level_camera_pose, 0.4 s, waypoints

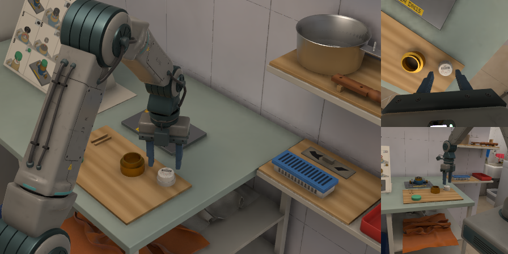R -45 920 1186, 0 100 0, 99 0 -15, 54. Base. Camera 1786, 1 57 82, 100 -2 0
R489730547500600500599500485054 B500500500

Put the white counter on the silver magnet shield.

R490737546500600500599500485054
